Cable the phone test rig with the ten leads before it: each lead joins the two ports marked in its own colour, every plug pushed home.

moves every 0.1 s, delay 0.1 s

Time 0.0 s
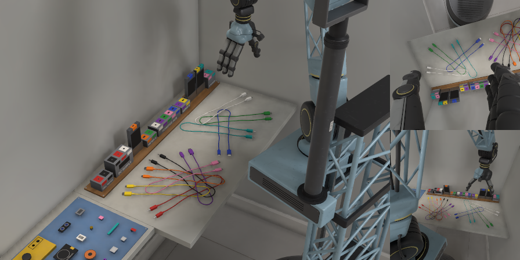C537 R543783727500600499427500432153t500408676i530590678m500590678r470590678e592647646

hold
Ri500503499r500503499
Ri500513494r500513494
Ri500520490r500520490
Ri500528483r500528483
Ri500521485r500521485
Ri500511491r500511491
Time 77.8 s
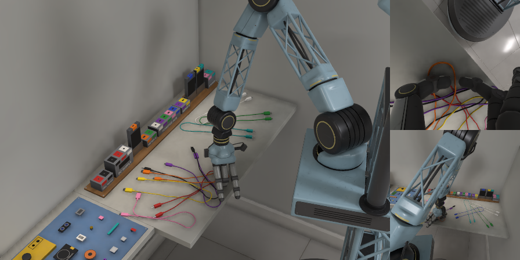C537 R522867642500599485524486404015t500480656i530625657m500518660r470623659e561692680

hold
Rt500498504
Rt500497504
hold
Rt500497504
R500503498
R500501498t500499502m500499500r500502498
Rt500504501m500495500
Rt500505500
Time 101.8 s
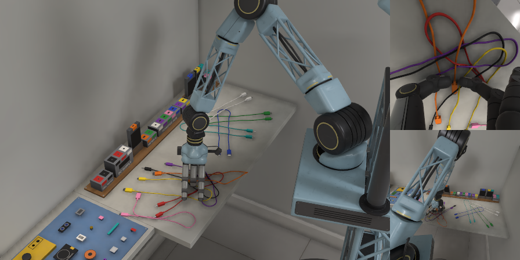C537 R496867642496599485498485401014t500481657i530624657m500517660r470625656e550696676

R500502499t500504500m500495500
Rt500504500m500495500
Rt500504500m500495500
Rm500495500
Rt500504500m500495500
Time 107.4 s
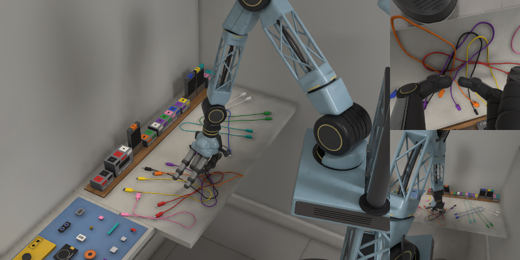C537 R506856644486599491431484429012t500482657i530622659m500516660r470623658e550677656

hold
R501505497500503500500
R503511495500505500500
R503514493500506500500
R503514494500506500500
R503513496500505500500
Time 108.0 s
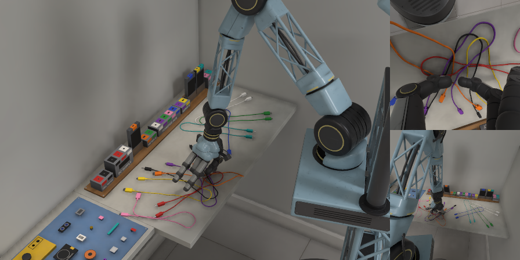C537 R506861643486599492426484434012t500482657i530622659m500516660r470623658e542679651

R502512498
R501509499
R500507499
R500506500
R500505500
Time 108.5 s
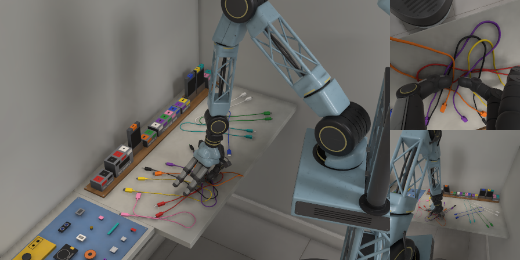C537 R507866642486599493424484437012t500482657i530622659m500516660r470623658e537683649

R500504500t500499501
R499504500
R499504500t500498503
hold
Rt500497504
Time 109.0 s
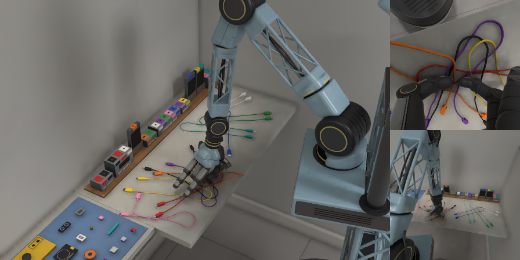C537 R507867642486599493424485437011t500483656i530622659m500517660r470623658e536683648

hold
hold
R499502499t500496505
Rt500498504i500502498m500498500
Rt500503502m500495500
Rm500495500
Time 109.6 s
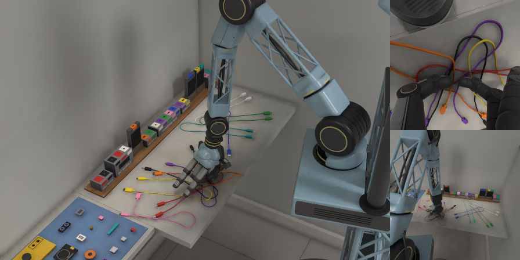C537 R507866642486599493424485437009t500483657i530621660m500515660r470623658e536683648

Rt500499501i500503497m500495500
R499502499m500494500
Rm500494499
Rt500498501m500494499
Rm500494499
Rm500494499
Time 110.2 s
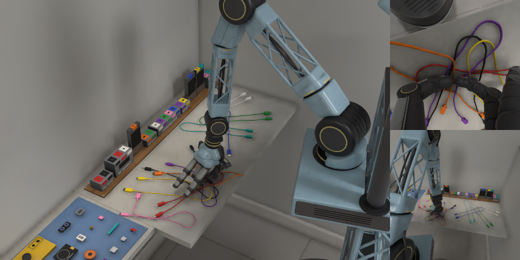C537 R507867642486599493424485437002t500483656i530621661m500508661r470623658e536683648

Rt500501500m500496497r500501499
Rt500507498i500501499m500490493r500498502
Rt500511496i500497503m500485489r500494505
Rt500511496i500493505m500485490r500491507
R499499500t500510496i500492506r500491507
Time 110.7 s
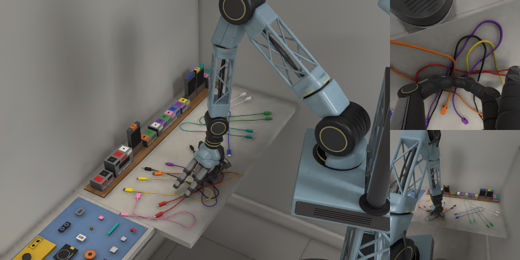C537 R507867642486599493424485437000t500486656i530618663m500503658r470618663e536683648

R499496500i500492506m500485491r500494504
R500494500i500492505m500484490r500497502
R501492499t500510495i500494504
R501488499
R501484500i500496502r500502498
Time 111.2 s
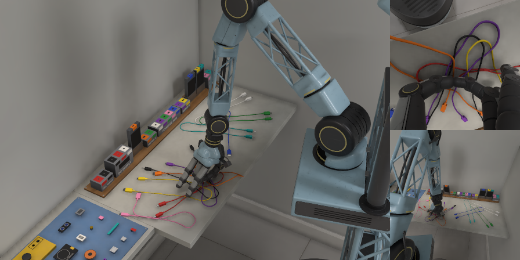C537 R507864642486599493424484437000t500487656i530607671m500503658r470606672e540680649

R501482501i500497502m500483490
R501482500i500497502r500503498
R501482500i500497501m500485490
R501481500t500509495m500488491r500503498
R501481501t500505498i500494503m500494495r500498501
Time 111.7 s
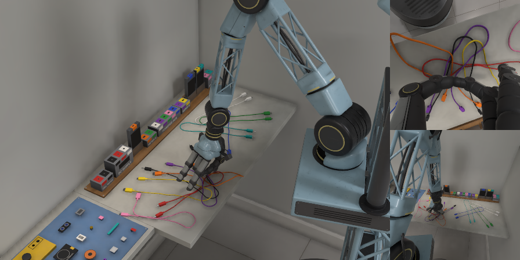C537 R508855642486599493424484437000t500486656i530601674m500503659r470604673e550673650

R500482501t500500499i500491504m500500499r500496502
R500484501t500498500i500495502m500502500r500504497
R501485500i500502498r500512493
R500489500i500510495r500516490
R500493500t500502499i500512493m500497498r500515490
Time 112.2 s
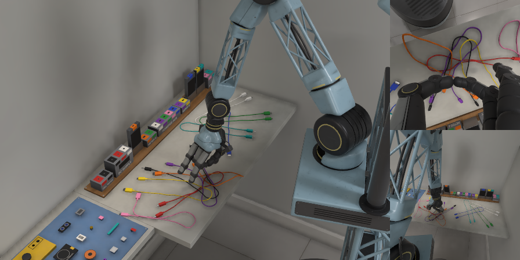C537 R508846642485599493424484437000t500485657i530596675m500506659r470603674e559668651

R500497500t500506497i500509495m500490494
R500499500t500510494i500501499m500485489r500503498
Rt500508496i500492504m500488492r500497502
Rt500503498m500495496r500492505
Rt500499500i500491504m500501500r500490506
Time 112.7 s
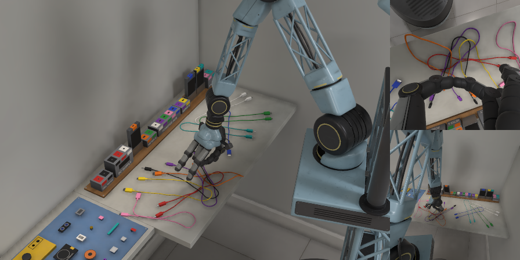C537 R508844642486599492424484437000t500487655i530601673m500504657r470610669e560667651

Rt500497501i500494503m500503501r500497502
Rt500497501i500502499r500502499
Ri500509496r500505496
Rt500504499i500512494m500494497r500508494
Rt500509496i500506497m500487492r500505496
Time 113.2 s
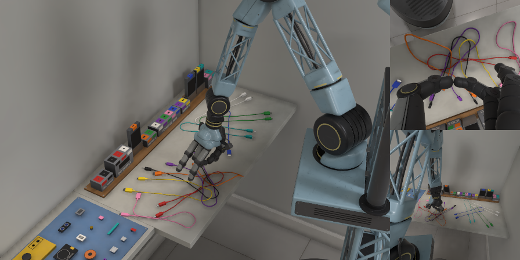C537 R508844642486599492424484437000t500484656i530601673m500507658r470607671e560667651

R500499500500499500500t500498501i500517489m500510502r500514489
R502496499501495499500t500492502i500516489m500515503r500514489
R505493498501489499500t500489502i500515489m500518503
R507494495502479499500i500508493m500511501
R508497495502471498500m500505500
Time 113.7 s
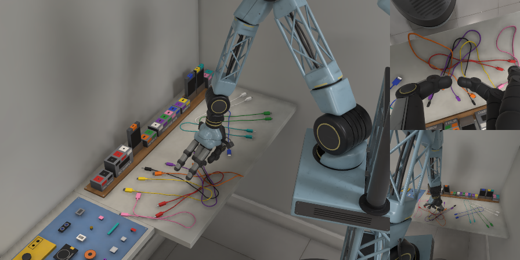C537 R509842641487599492432485428018t500479657i530622660m500520660r470624658e564667653

R508500495501466498500t500499500m500501500
R508502495501466498500m500499500
R509504495500466499500
R508505493499466499500
R509508495499466499500e510520531
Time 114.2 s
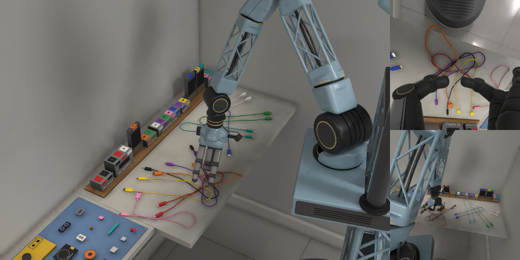C537 R514843638496599489486488402022t500476657i530624657m500522660r470625657e569672665

R509512495498467500500t500501500m500499500e506523530
R508520494498469500500e498527528
R507526495498473500500e491529524
R505525497498483500500e487524516
R503519498e487515507
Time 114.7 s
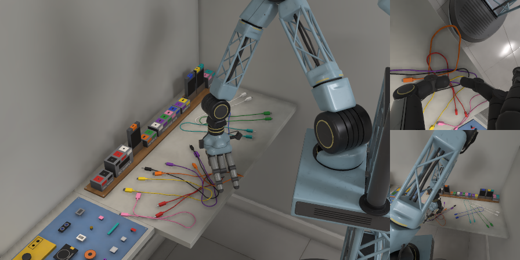C537 R518853635503599485539485409021t500477657i530624657m500521660r470625657e568686678

R501510499500499500500
hold
hold
hold
hold
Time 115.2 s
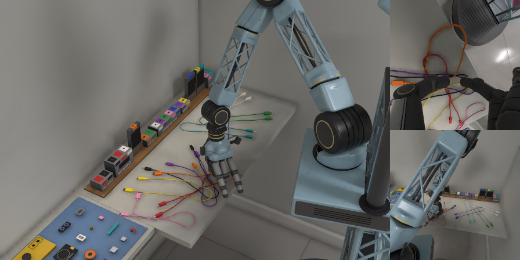C537 R519856635504599484542484411021t500477657i530624657m500521660r470625657e565687679

hold
hold
R502503498500506500500
R504507497500512500500
R506508496500515500500
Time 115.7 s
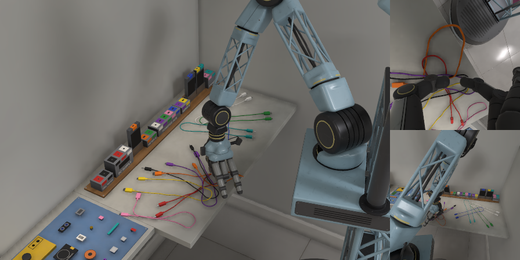C537 R519858634502599484534484407021t500477657i530624657m500521660r470625657e563687677

R506508497500514500500
R506508497500513500500
R504508498500511500500
R502508498500506500500
R501507499500503500500
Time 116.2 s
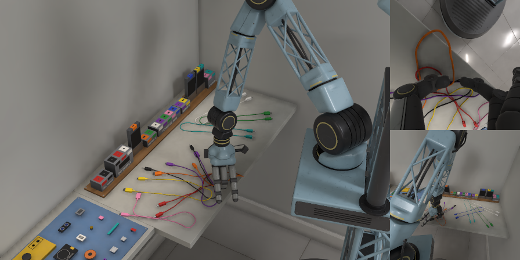C537 R522862633499599484514484402021t500477657i530624657m500521660r470625657e556685670

R501507500
R500506500
R500505500
R500504500
R500502500
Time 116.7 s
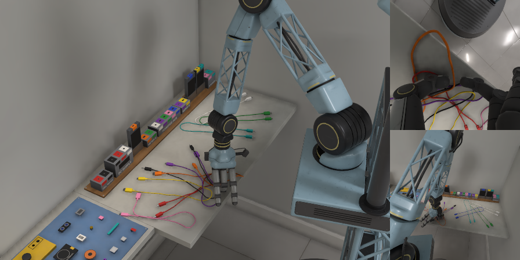C537 R522865633499599484513484402021t500477657i530624657m500521660r470625657e552686668

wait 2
R500500500t500503500m500497500
Rt500504500m500495500
hold
Rt500504500m500495500
Rm500495500
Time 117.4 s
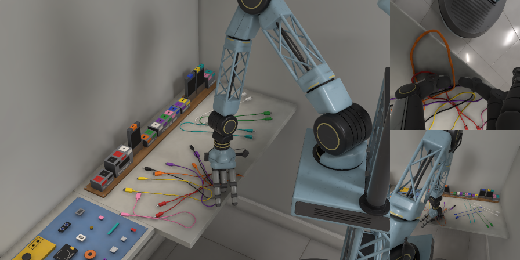C537 R522865633499599484513484402013t500480657i530624657m500516660r470625657e551686668

Rt500503500m500495500
Rt500504500m500495500
Rt500504500m500495500
Rt500504500m500495500
Rt500504500m500495500
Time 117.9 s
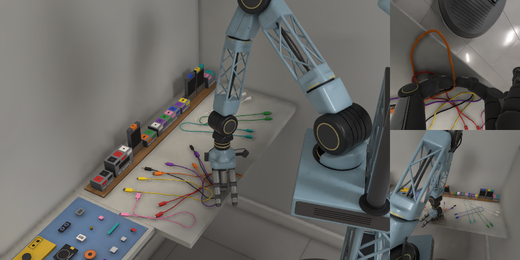C537 R522865633499599484513484402002t500485658i530624657m500509660r470625657e551686668

Rt500505500m500494500
Rt500501499m500499499
Rt500506496i500497503m500491494r500497502
Rt500510493i500494505m500484489r500493506
Rt500513492i500493506m500479486r500493506
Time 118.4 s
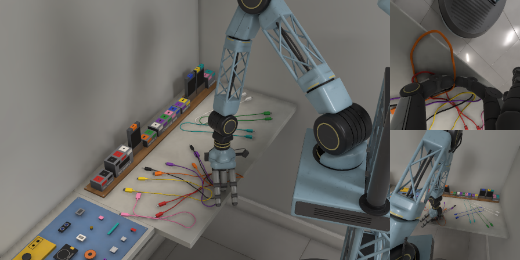C537 R522865633499599484513484402000t500487658i530623658m500508660r470623658e551686668

Ri500492506m500481488r500492506
R500499500i500492506r500492506
R500496500i500492506r500492506
R500493500i500492505r500492505
R500491500i500492505r500492505
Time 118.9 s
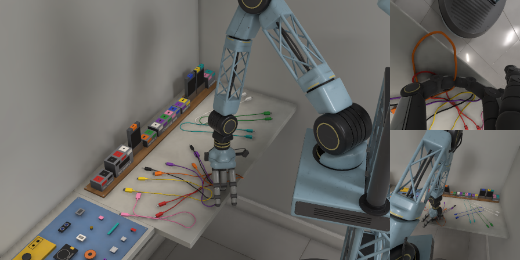C537 R522865633499599484513484402000t500488657i530612667m500506659r470612667e552686668

R499487501i500492505r500492505
R498481502500501500500i500492505r500492505
R497478503500503500500i500492504r500493504
R496477503500506500500r500496502
R495477503500509500500i500496502
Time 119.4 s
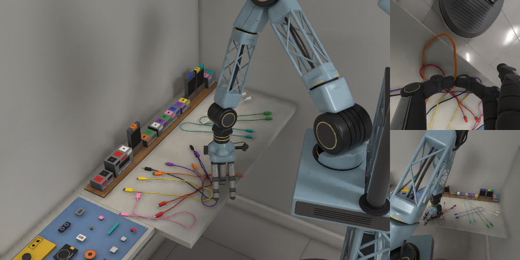C537 R521855634498599485510485402000t500488657i530599675m500506659r470599675e564680670

R495476503499512500500i500497501r500499500
R495476504499514500500i500497501r500498500
R494477504500514500500r500498501
R494478504500513500500r500497501
R494478504500513500500
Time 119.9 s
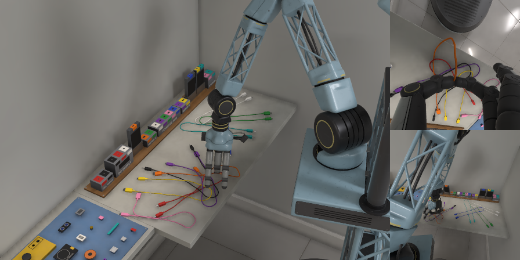C537 R518843636495599485488485402000t500488657i530594676m500506659r470597676e574671666

R493477505500512500500
R492477505500510500500
R493478504500506500500e519492499
R493479505499503501500e519494501
R494483504e514496501
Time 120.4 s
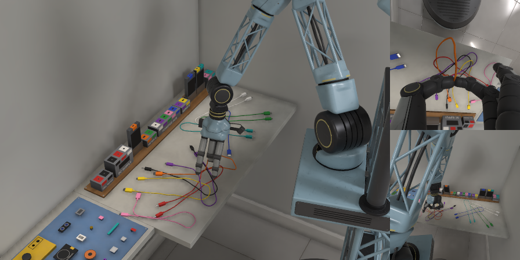C537 R514831638493599487471485405000t500488657i530594676m500506659r470594676e583665663

R495489503500500500500e509498500
R497494501
hold
hold
hold
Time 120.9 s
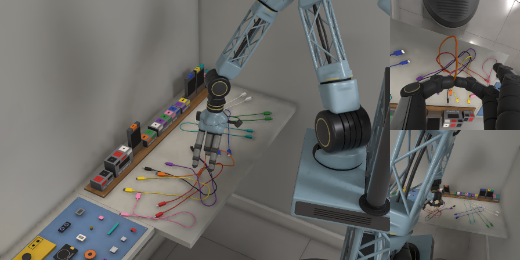C537 R512827639492599486471484406000t500488657i530594676m500506659r470594676e585665663

hold
hold
hold
hold
R502497500
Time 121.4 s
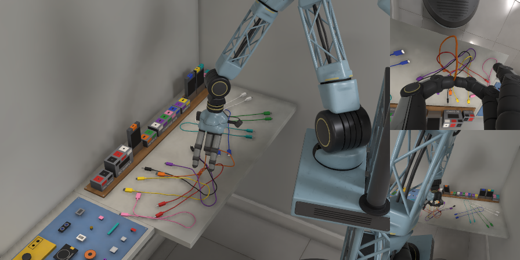C537 R512827639492599486471484406000t500488657i530594676m500506659r470594676e585665663

R503494499
R505489498
R507487497
R508485497
R508485497
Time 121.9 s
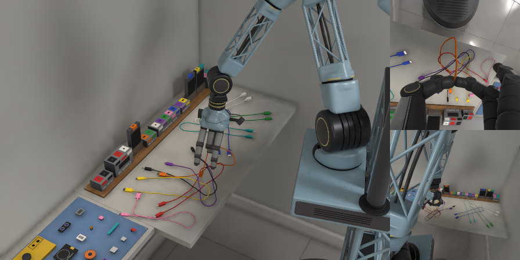C537 R514822639492599486471485406000t500488657i530594676m500506659r470594676e591661660

R508485497
R509486496
R509487496
R508488497
R506491499
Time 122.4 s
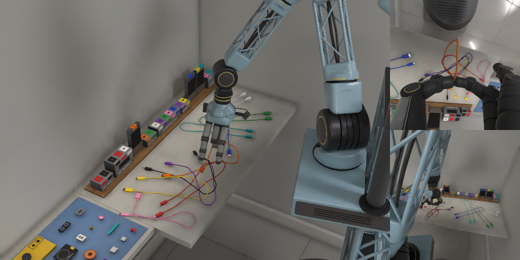C537 R519815637492599486471484406000t500488657i530594676m500506659r470594676e599656655

R504494499
R502498499
hold
hold
hold
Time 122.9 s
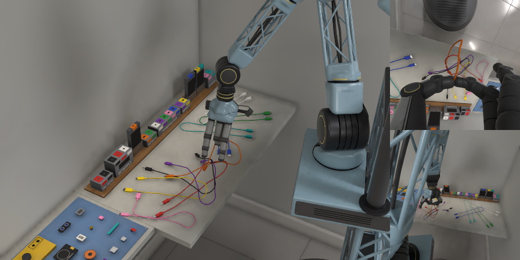C537 R520813636492599486471484406000t500488657i530594676m500506659r470594676e601656654

hold
hold
hold
R500499501500499500500
R501499503500497500500
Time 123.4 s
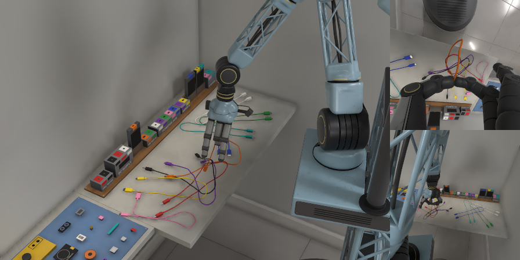C537 R520813637492599486471484406000t500488657i530594676m500506659r470594676e601656654

R501499506500492500500
R501499508500485500500
R500499510500477499500
R499499510500471499500
R498499509500467500500
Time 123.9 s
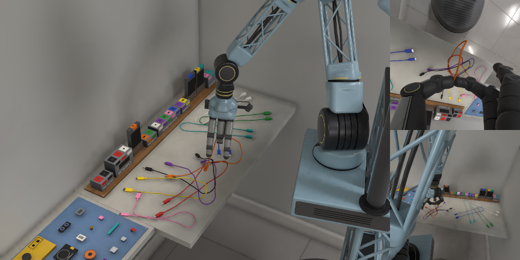C537 R521812640496599484497484401000t500488657i530594676m500506659r470594676e604662664

R497499508500465500500
R497499507500465499500
R496499507501465499500e497523528
R495499507501464500500e497523525
R495499507500465500500
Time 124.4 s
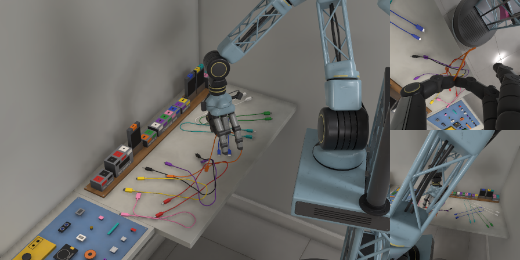C537 R519812644506599485557484419000t500488657i530594676m500506659r470594676e604674679

R494499506500467500500
R494499506500471499500
R494499505501478499500
R494498505501485500500
R496499503500492500500
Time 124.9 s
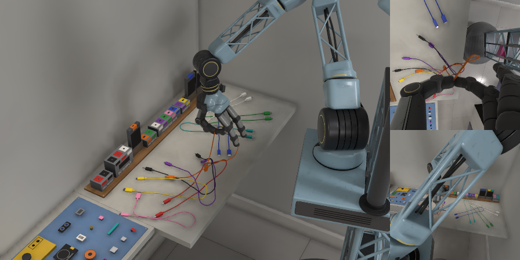C537 R517811647513599490588484456000t500488657i530594676m500506659r470594676e601681685

R498499502500497500500
hold
hold
hold
hold
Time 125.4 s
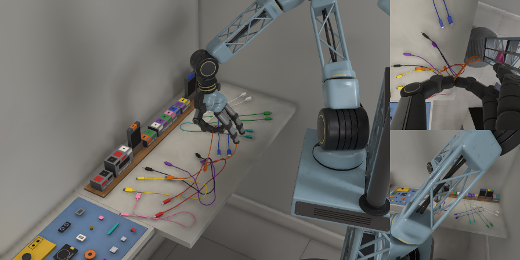C537 R515811648513599491591484462000t500488657i530594676m500506659r470594676e600682686

hold
hold
hold
R499500497
R497500494
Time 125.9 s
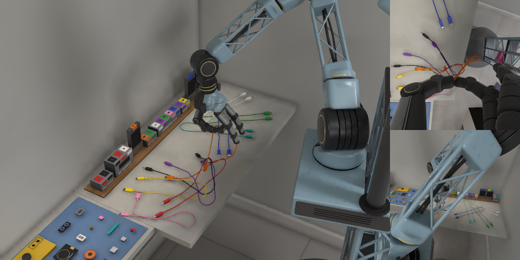C537 R515811648513599491591484462000t500488657i530594676m500506659r470594676e600682686

R496499490
R495498486
R494497484
R494497484
R495497485
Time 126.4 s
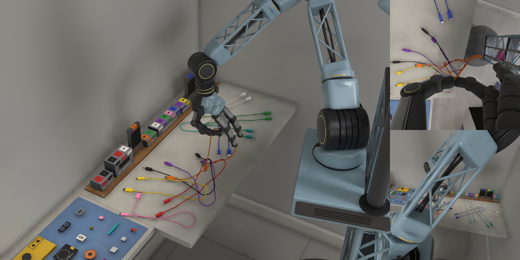C537 R513810642513599491591484462000t500488657i530594676m500506659r470594676e595680684

R495497485
R495497485e492501499
R495497486e493501500
R497498491e495500499
R498498494
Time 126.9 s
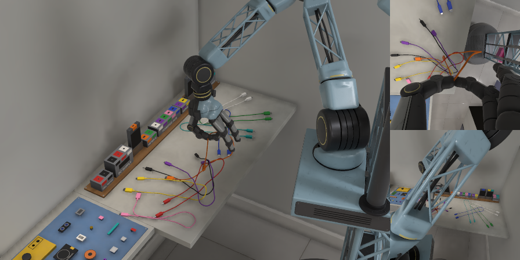C537 R510809635513599491591484462000t500488657i530594676m500506659r470594676e591680682

hold
hold
hold
hold
hold
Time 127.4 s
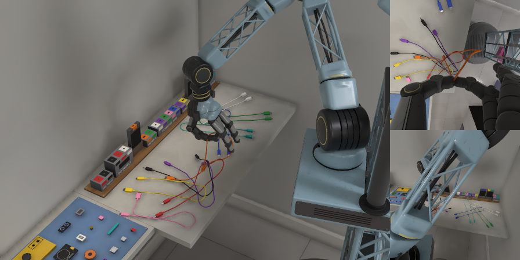C537 R510809634513599491591484462000t500488657i530594676m500506659r470594676e591680682

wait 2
R500499502498500501500
R501497504496500502500
R503496508489502504500e528510515
R503495511482503507500e543525528
R503495512478504509500e552541538
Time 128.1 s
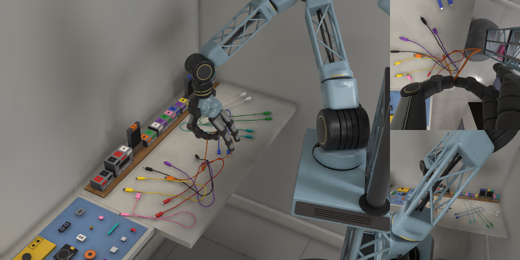C537 R510808635511598484591484463000t500488657i530594676m500506659r470594676e596682685

R502496512477504510500
R502497510478503510500
R503497510480503509500
R502496510482503507500
R501496507489502504500
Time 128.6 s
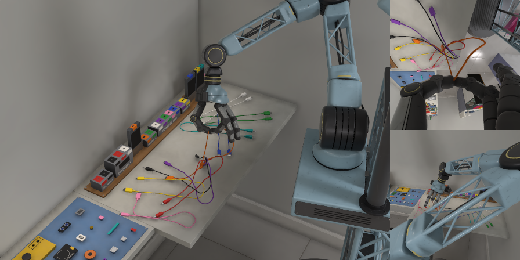C537 R511805640492583445592485463000t500488657i530594676m500506659r470594676e625712706

R500498503495501502500
R500499500
hold
hold
hold
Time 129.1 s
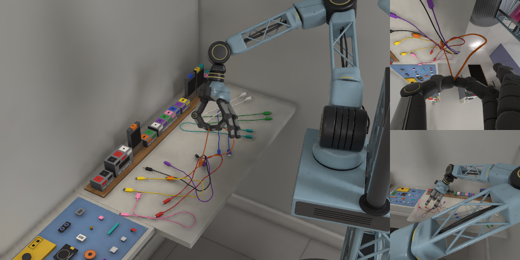C537 R511804642489579439591485463000t500488657i530594676m500506659r470594676e628716707

hold
hold
hold
R499504501
R499510502
R497518503
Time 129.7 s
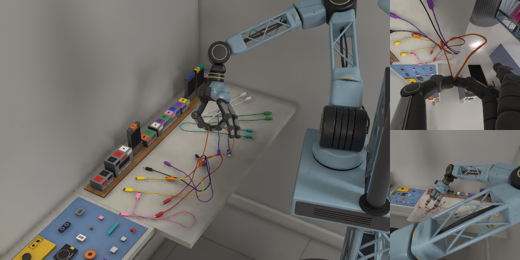C537 R511805642489579440591484463000t500488657i530594676m500506659r470594676e627717708

R497524504
R496527505
R497527506
R498526508
R499526510
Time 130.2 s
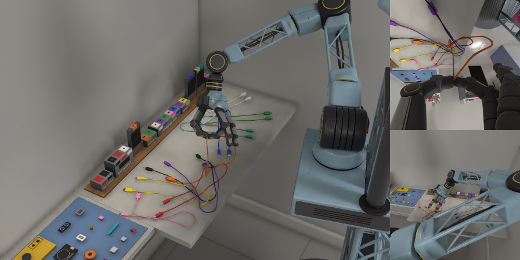C537 R509818644489579439592484463000t500488657i530594676m500506659r470594676e624724711

R500524514
R501521517
R504518520
R506515522
R507515522
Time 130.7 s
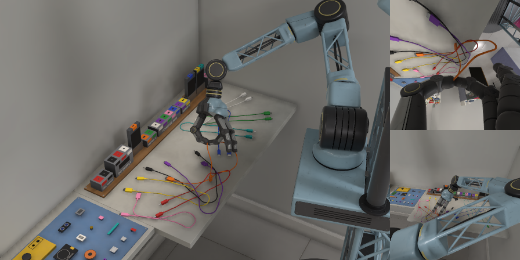C537 R510829653489579439592484463000t500488657i530594676m500506659r470594676e625732713

R507515522
R507515522e513522504
R508515522e516532505
R508517522e512525503
R507517521e506517502
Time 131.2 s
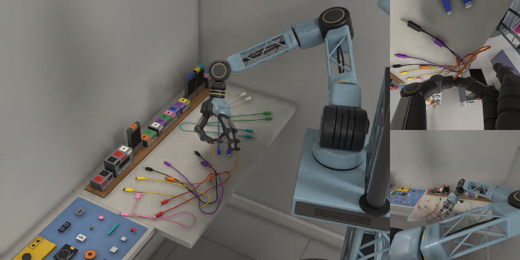C537 R514837665489579439592484463000t500488657i530594676m500506659r470594676e631743715

R506519519
R506519518
R505521516
R504519513
R503515509
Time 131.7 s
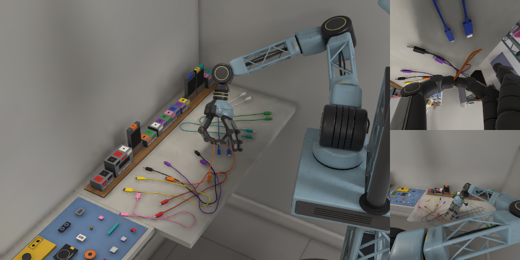C537 R517848674489579439592484463000t500488657i530594676m500506659r470594676e633750716

R502509506
R501504503
hold
hold
hold
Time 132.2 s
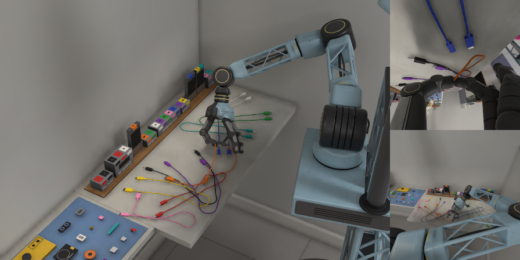C537 R518851676489579439592484463000t500488657i530594676m500506659r470594676e633752716

hold
hold
hold
R502501499501500499500
R505504498502500499500
